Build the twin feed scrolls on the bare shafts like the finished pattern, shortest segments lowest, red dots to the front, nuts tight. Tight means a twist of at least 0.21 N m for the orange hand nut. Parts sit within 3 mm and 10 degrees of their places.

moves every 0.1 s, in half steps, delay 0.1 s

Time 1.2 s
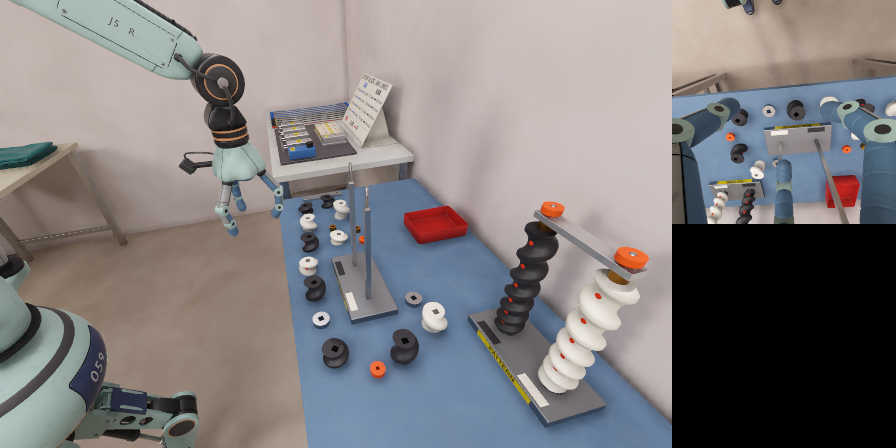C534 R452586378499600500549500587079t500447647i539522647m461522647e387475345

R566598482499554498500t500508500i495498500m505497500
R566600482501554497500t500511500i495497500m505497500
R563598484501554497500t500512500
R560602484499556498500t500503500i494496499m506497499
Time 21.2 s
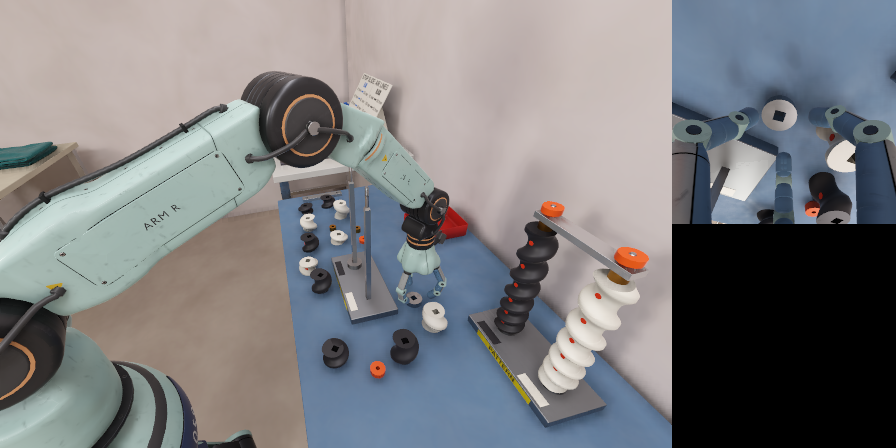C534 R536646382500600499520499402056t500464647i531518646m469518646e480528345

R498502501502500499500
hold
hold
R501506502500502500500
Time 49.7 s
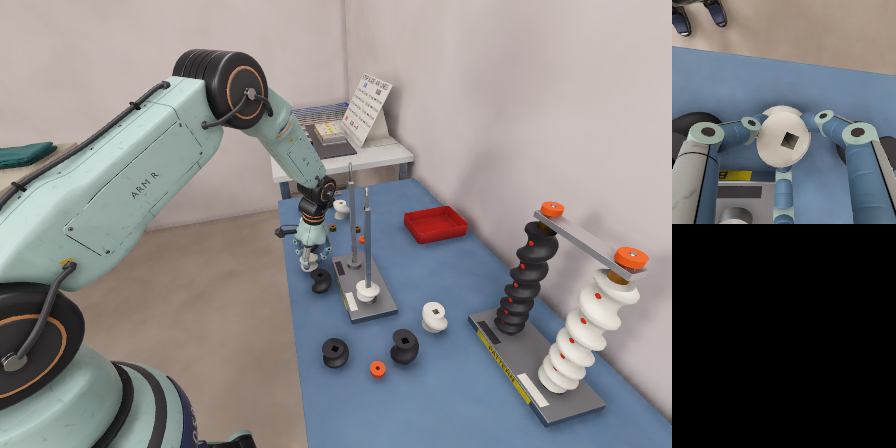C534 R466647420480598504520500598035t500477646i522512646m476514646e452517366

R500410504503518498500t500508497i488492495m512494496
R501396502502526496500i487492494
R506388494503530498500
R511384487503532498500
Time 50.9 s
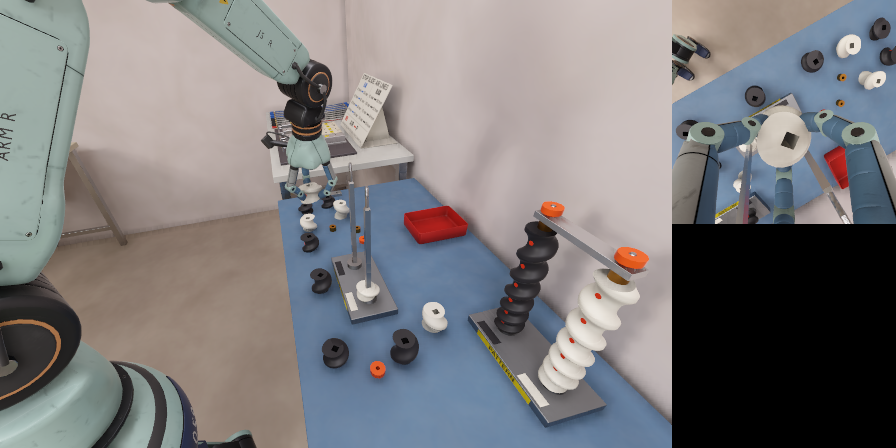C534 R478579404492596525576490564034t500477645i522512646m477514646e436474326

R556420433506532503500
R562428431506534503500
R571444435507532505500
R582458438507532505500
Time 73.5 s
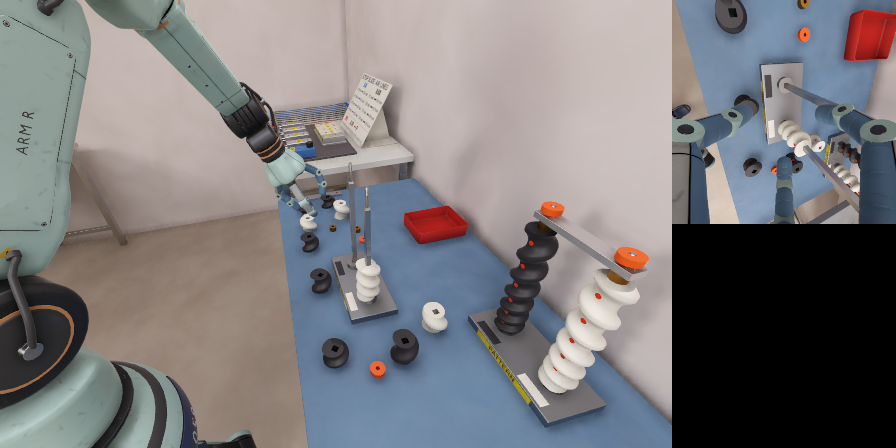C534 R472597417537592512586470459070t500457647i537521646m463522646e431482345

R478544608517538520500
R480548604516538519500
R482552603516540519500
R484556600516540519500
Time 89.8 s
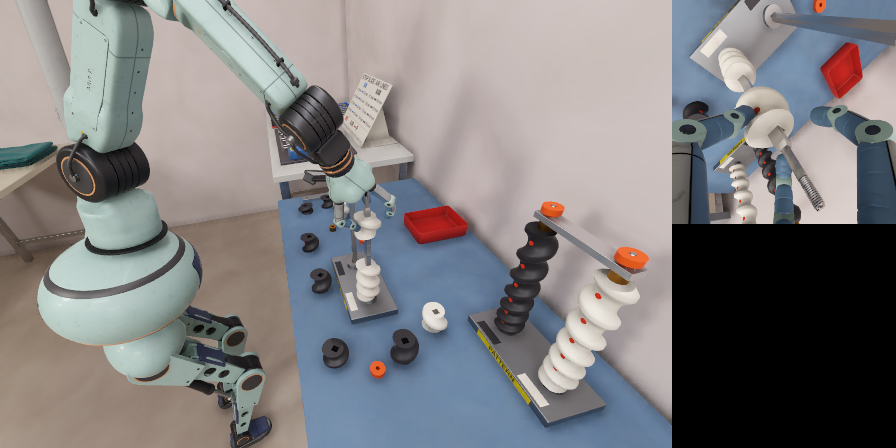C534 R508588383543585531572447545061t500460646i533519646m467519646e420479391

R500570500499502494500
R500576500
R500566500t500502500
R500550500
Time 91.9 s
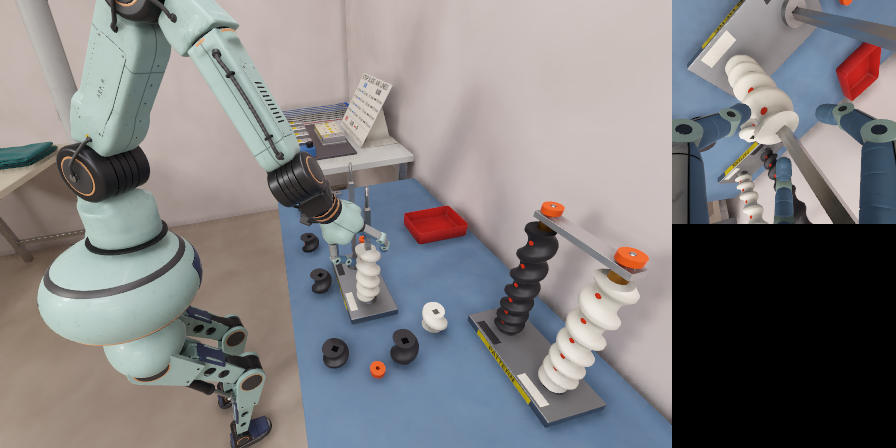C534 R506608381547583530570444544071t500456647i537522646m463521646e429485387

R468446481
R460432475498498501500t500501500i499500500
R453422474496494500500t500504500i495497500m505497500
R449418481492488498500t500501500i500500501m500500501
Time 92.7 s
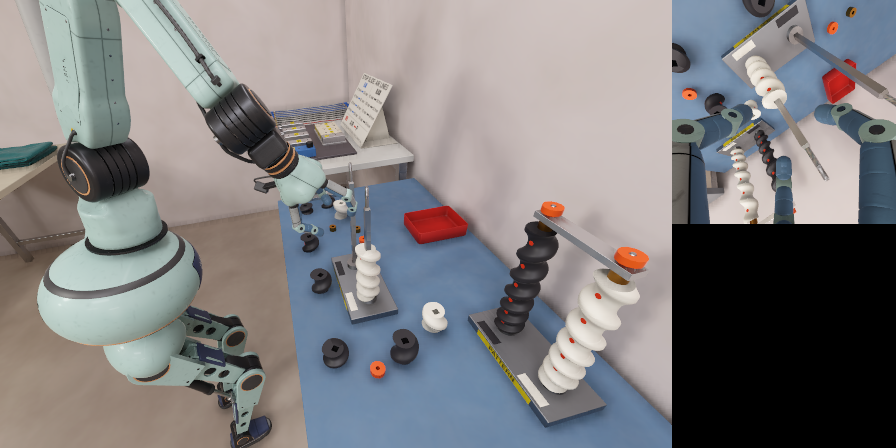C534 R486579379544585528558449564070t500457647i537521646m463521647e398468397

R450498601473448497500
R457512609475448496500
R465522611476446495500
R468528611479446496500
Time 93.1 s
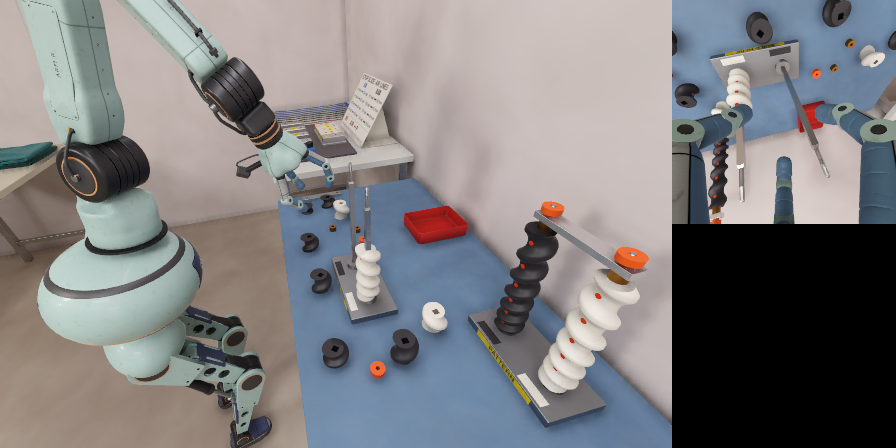C534 R475579402536590525526464590070t500457647i537521646m463522647e388466404

R471534609480446498500
R474538610480446498500
R476540609482446497500
R477544611482446497500
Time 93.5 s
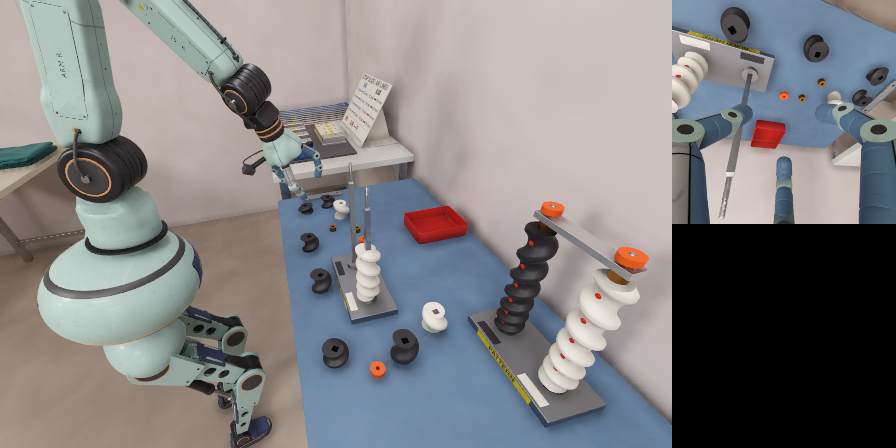C534 R469587426528593523487480597070t500457647i537521646m463522647e391467407

R480546609483446498500
R482548608486444499500
R482552608487444501500
R484554607488444500500
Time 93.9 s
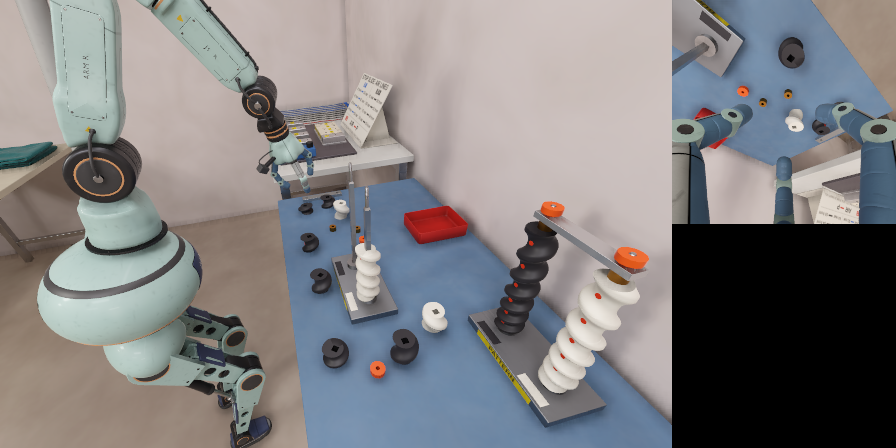C534 R465598450520596520448493585070t500457647i537521646m463522647e402471416

R484556607488444500500
R485560606488444500500
R486564603491444501500
R487568600494444501500
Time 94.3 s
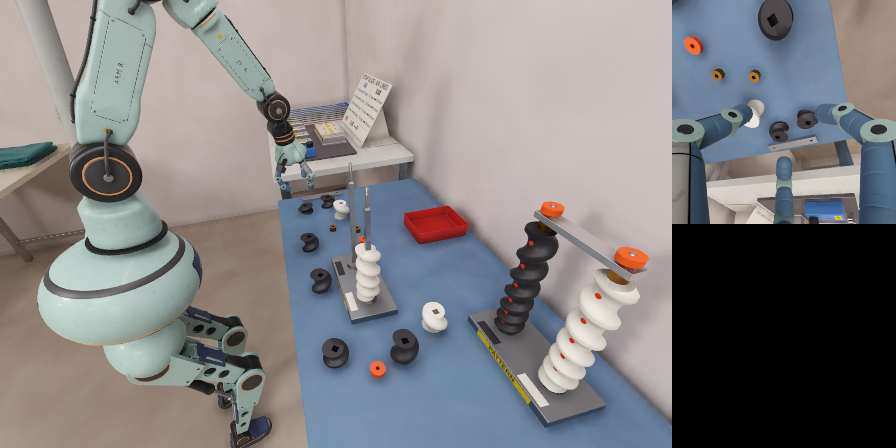C534 R461611473512598517418500557070t500457647i537521646m463522647e413481431

R488572595494444501500
R489578592494442501500
R492582581494446501500
R494584569497450502500
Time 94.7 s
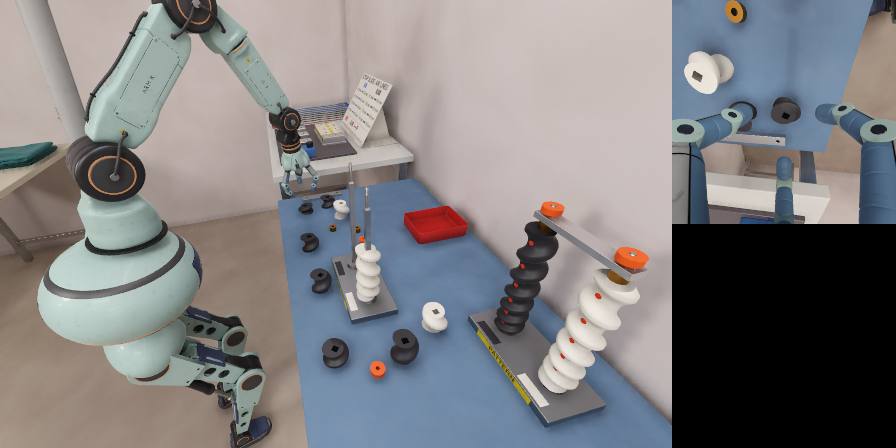C534 R458627494504599515401501517070t500457647i537521646m463522647e421496448

R497574546499460503500
R499558526501470502500
R500530512500484500500
R500510504
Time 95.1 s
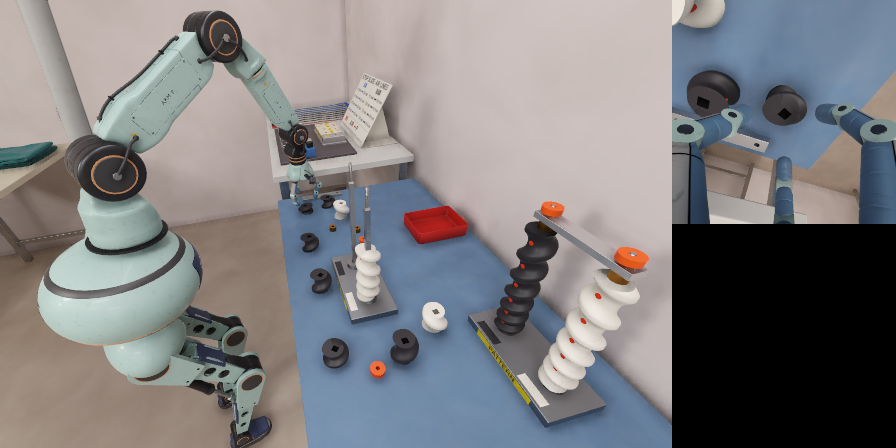C534 R457641502498599513401500490070t500457647i537521646m463522647e425507455

hold
hold
hold
hold
R500512500501496502500
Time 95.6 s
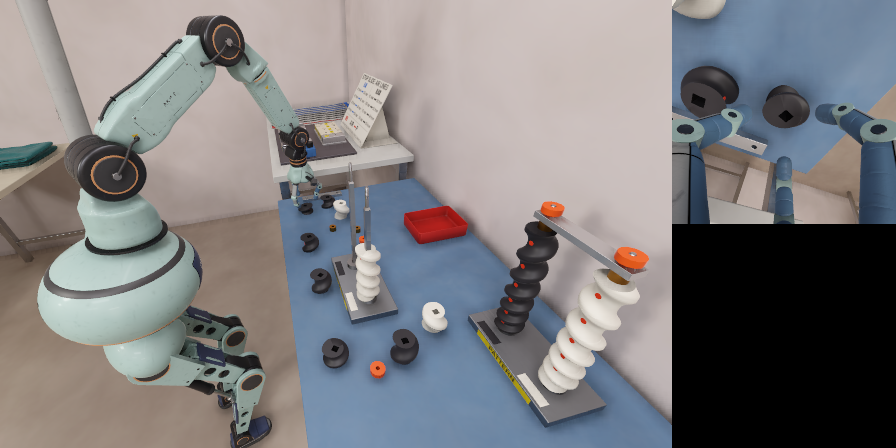C534 R457642503499599513401500489070t500457647i537521646m463522647e425508455

R499524498501490502500
R499534498500492500500
R500536500502496499500t500505500i496498500m504497500
R500532500
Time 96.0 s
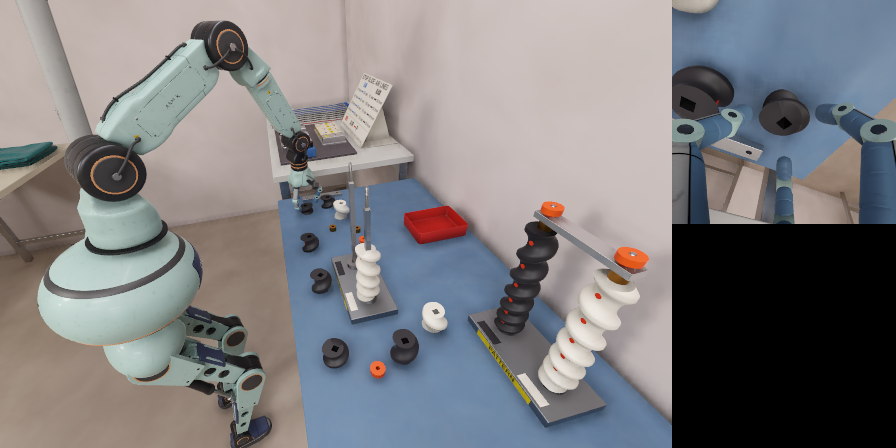C534 R457647502498599514401500484070t500457647i537521646m463522647e427512457

R500522500t500505500i496498500m505497500
R499512498t500505500i496498500m505497500
Rt500505500i496498500m505497500
Rt500505500i496498500m505497500
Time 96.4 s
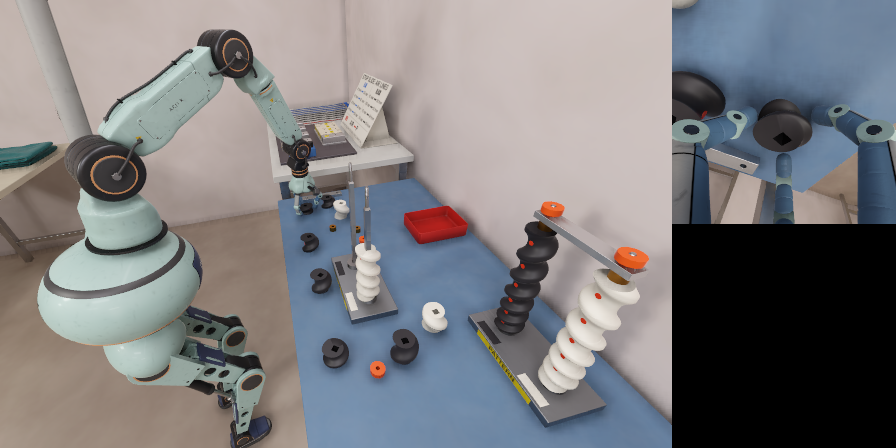C534 R456651502498599514401500484058t500464647i533519646m468518647e428515458

R500500500t500505500i496498500m505497500
Rt500505500i496498500m505497500
Rt500505500i496498500m505497500
Rt500501500i501500500m505497500
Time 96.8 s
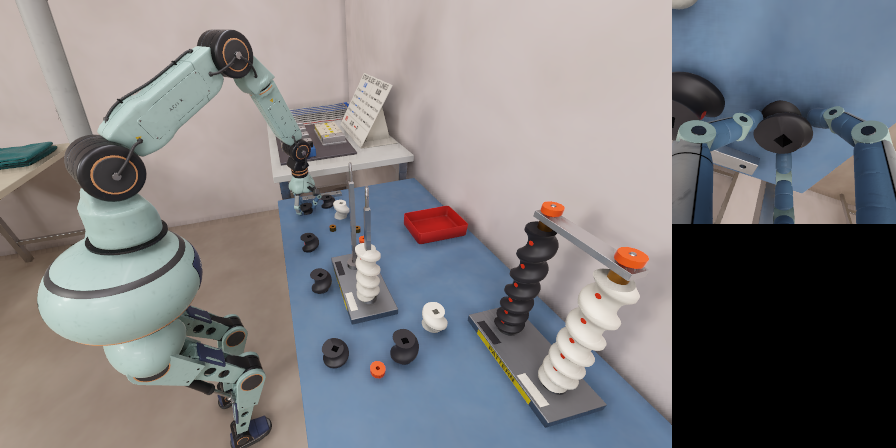C534 R456651502498599514401500484048t500469647i529517647m473515647e428515458

Rt500503499i496497499m505497498
Rt500507498i491495497m510495496
Rt500511496i486492495m513493494
hold
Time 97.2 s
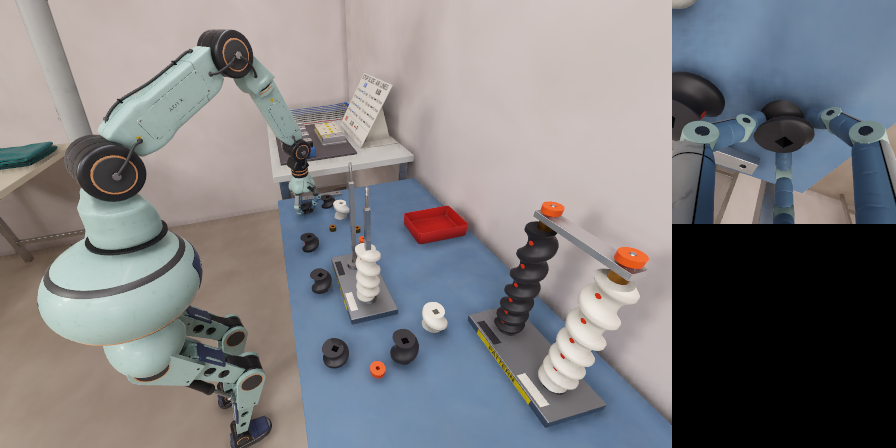C534 R456651502498599514401500484038t500473646i525514646m478513646e428514458

R500502500t500510497i489494496m513492495
R500500500t500509497
R500488500
R500474500497502499500m512492494
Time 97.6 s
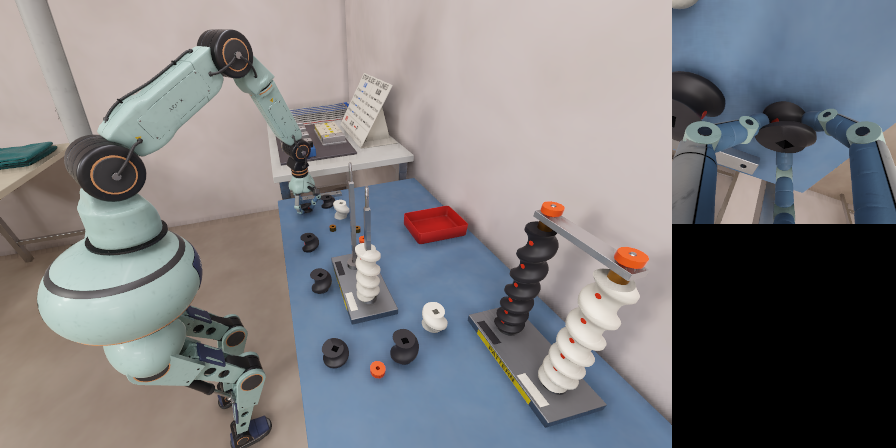C534 R456651502498599514401500484036t500475645i524514645m479512646e428514458

R502448496497512499500
R504426491496524500500
R509408481494540501500
R515398470491554501500
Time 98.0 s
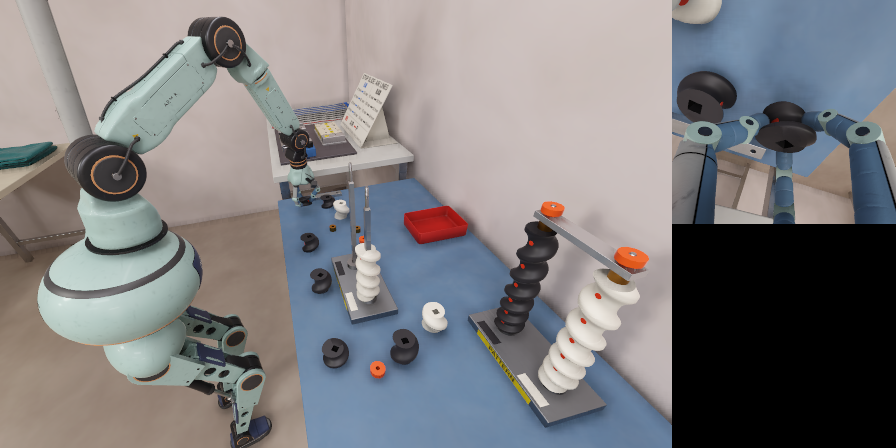C534 R457638501499599512400500497036t500475645i524514645m479512646e423503452

R522392459488562500500
R526392450489566497500
R531398442491568496500
R536402435491570496500
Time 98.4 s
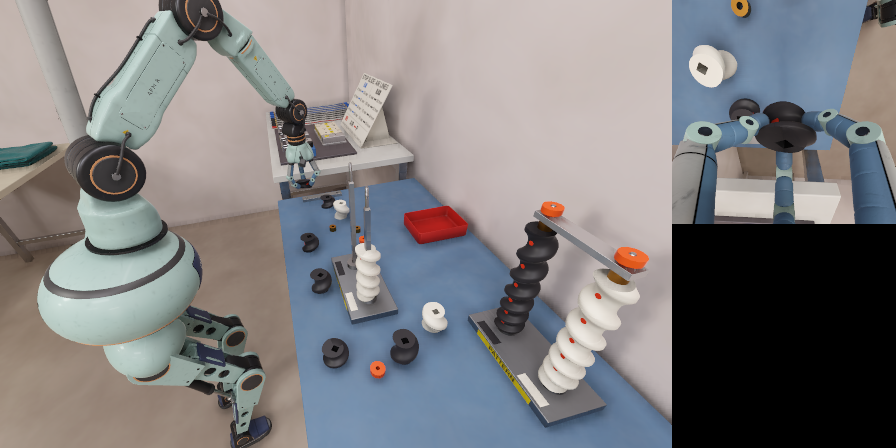C534 R462615491504600505409502542036t500475645i524514645m479512646e416489441

R537406429491568493500
R539410428493568492500
R540414426493568492500
R542414422494570490500
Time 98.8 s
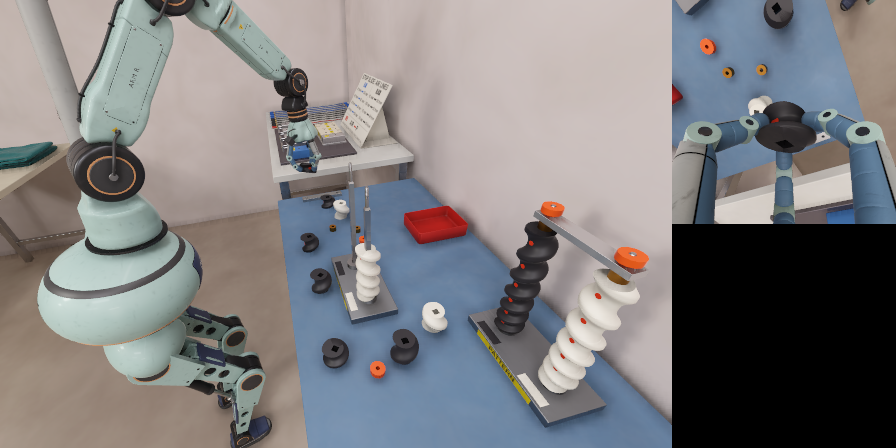C534 R470595476509600497442508581036t500475645i524514645m479512646e411479430

R543416419495570487500
R545420418495568487500
R547422414496568486500
R547426414497568483500
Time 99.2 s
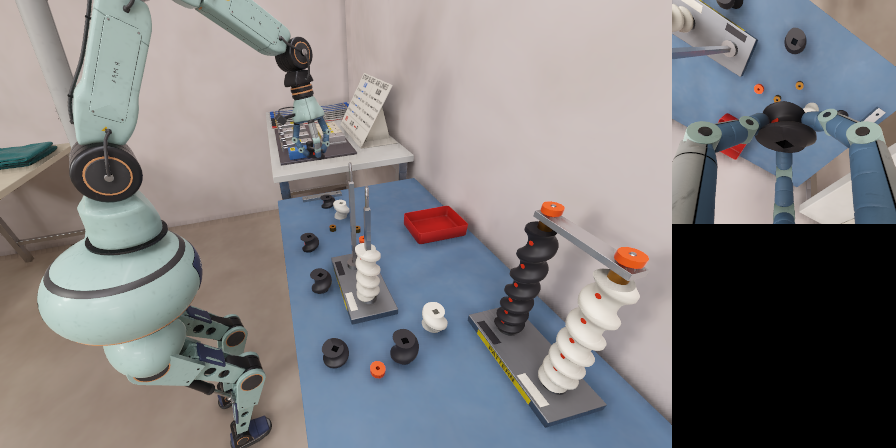C534 R479577458514598488489513599036t500475645i524514645m479512646e406474421

R548430412499568482500i488494496m512491493
R548436412501566481500
R552440407501566478500
R551450405501564478500
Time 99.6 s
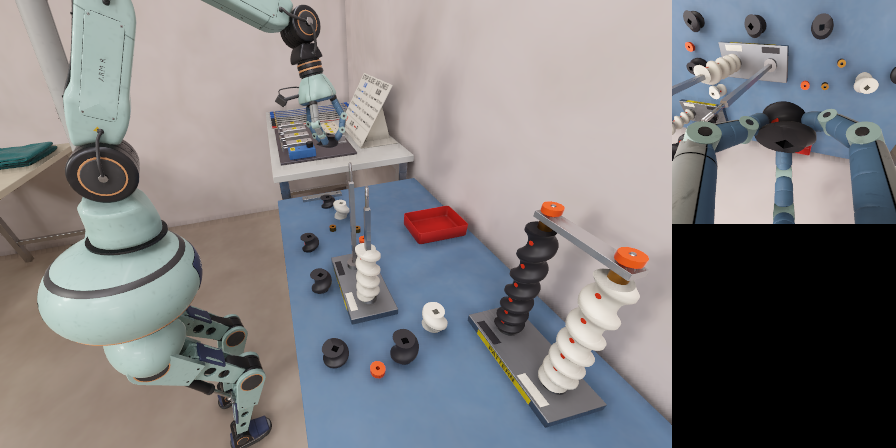C534 R490562438519596480540511591036t500475645i524514645m479512646e403472415

R550470408500562477500
R546490415501558478500
R535510438502546480500
R523520461501532486500
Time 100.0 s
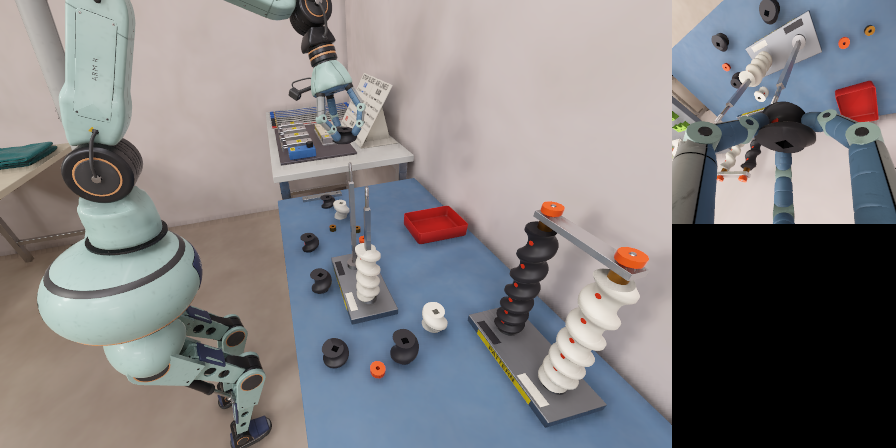C534 R500557419523593473577500564036t500475645i523514645m479512646e405472412

R509516481500518493500
hold
R500500500499500498500
hold
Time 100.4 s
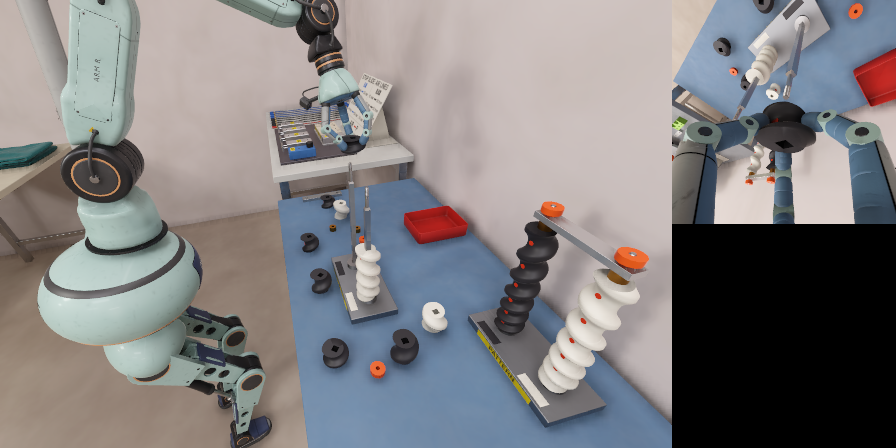C534 R502559415524592470583496555036t500475645i523514645m479512646e407473412

hold
R495508499
R489518497497500499500
R489526497
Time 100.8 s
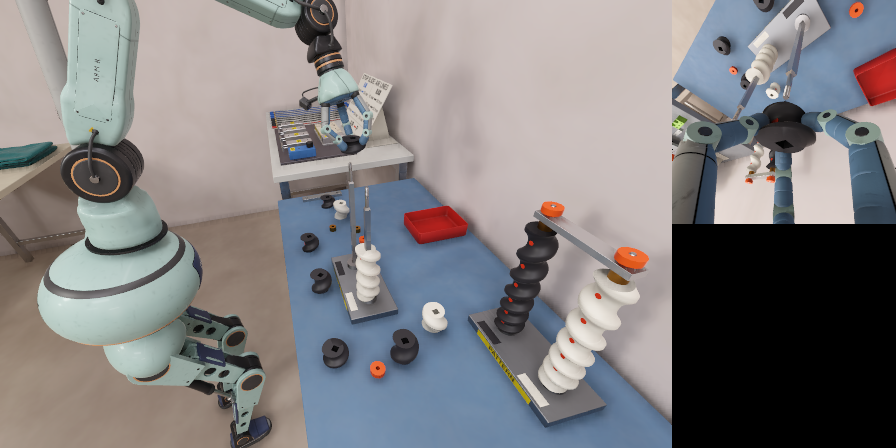C534 R501561415525592470583496555036t500475645i523514645m479512646e406472412

R490528499499500498500
R494528497499500498500
R497526499
R498532501i490494496
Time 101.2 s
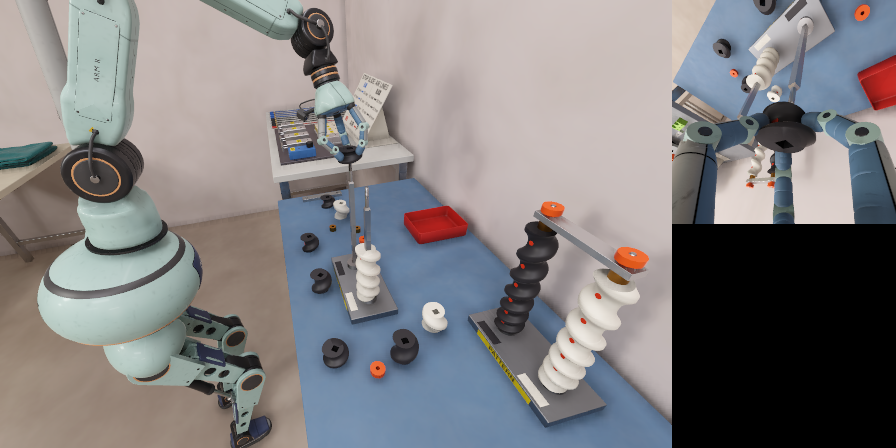C534 R500567414526591469583496555036t500475645i523514645m479512646e407473412

R500538500
R500546500
R500548500
R500542500
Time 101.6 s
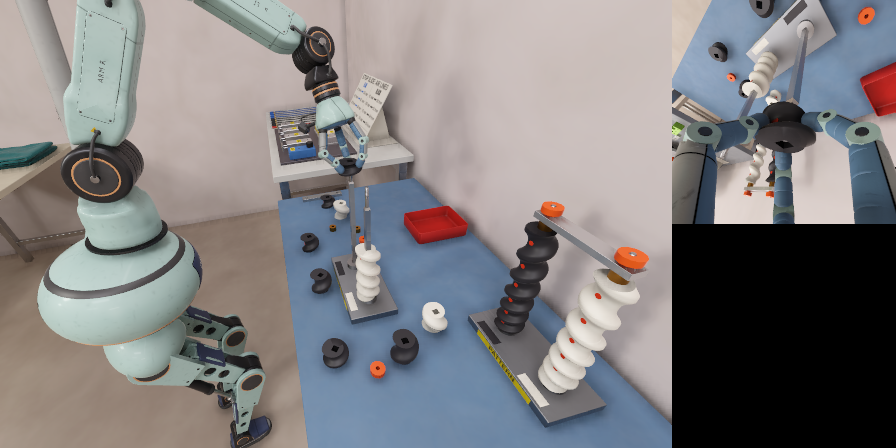C534 R500576414526591468583496555036t500475645i524514645m479512646e411475414

R501536502
R502528503
R503524505t499506498i493495497m510494495
R506518506t500502499i497499499m504498498
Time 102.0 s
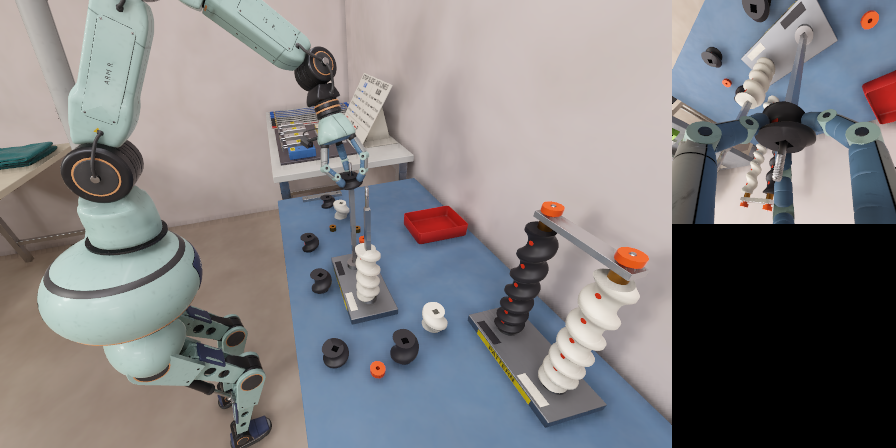C534 R500583415525591468584496555036t500474645i524514645m479511646e414477415

R507514508t500499500i501501500m499501500
R508512509t500498500i503503500m497503500
R511514510t500497499i505504500m495504500
R510512508503500498500t500492500i508505501m488508501
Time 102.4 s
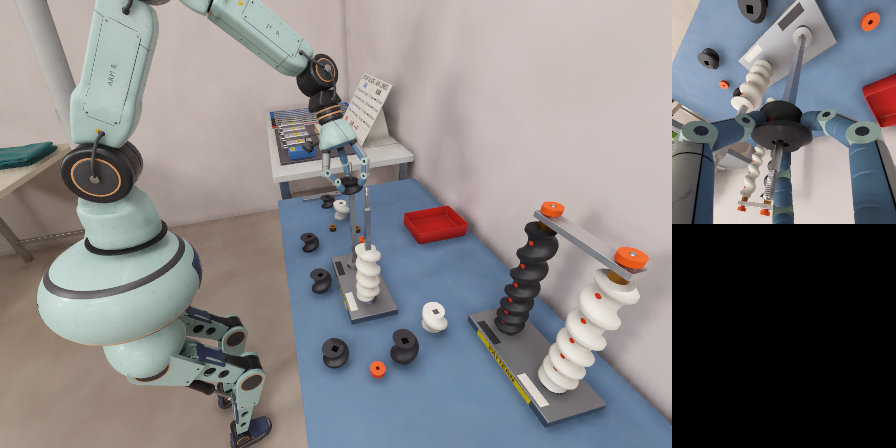C534 R501586416525591468583496555042t500469646i525515645m477512646e417478416

R509508507508500498500t500493500m490506501
R504504502518498494500t500495500i505503501
R500500500524496490500t500497500m498502500
R496496498531494489500
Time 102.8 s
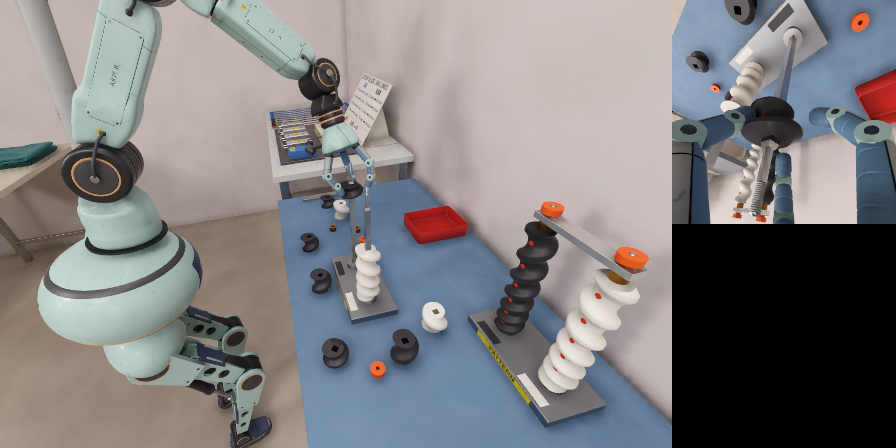C534 R502588417529593477583488555062t500459646i532519646m467518647e415477414

R495496496533494490500t500501500
R496496493535494489500t500502500
R496496493535494489500t500503500
R495496491532494488500
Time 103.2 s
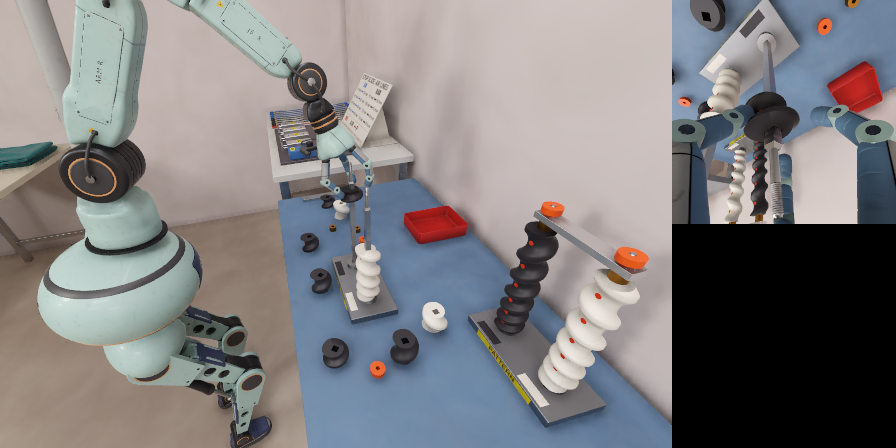C534 R502587416538593501578467553062t500459646i533519646m467519646e410473408

R495498491531494489500t500502500
R496508493529494490500
R499518494527494491500
R500540496520496491500
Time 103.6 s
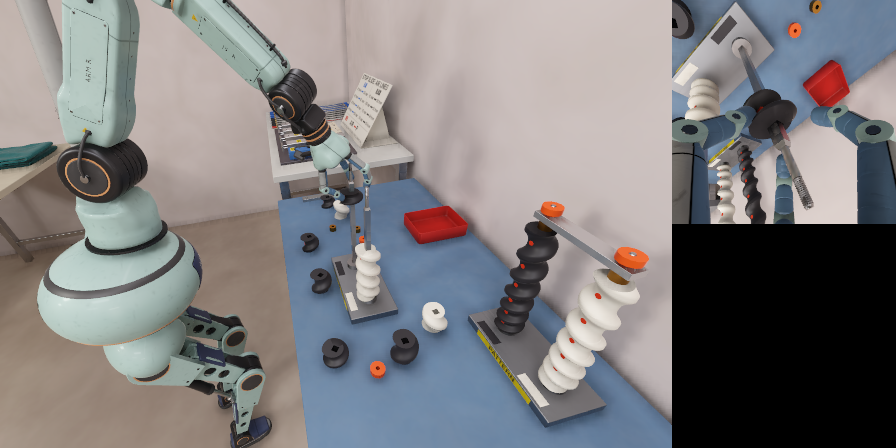C534 R501587415545587523573450547061t500461646i533519646m467519646e410473404

R501564497510498494500
R500584500505498497500
R501592502
R500596500
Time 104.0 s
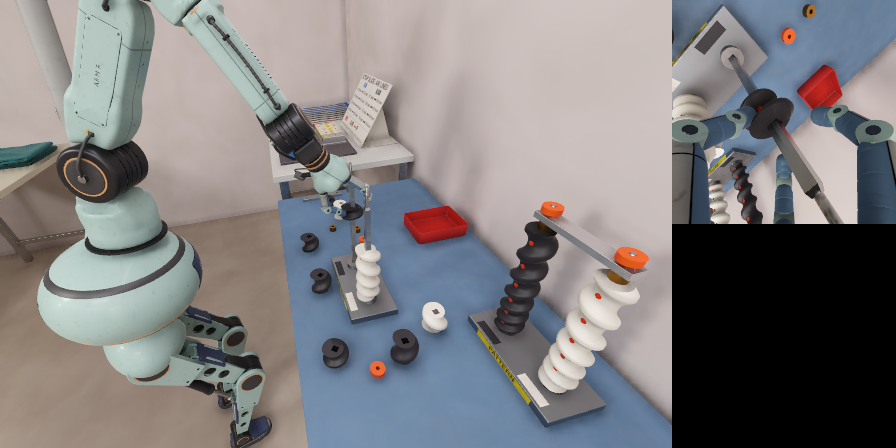C534 R501602414547583530570444544061t500461646i533519646m467519646e423480403

R500596500500500500500
R500594500
R500592500
R500580500
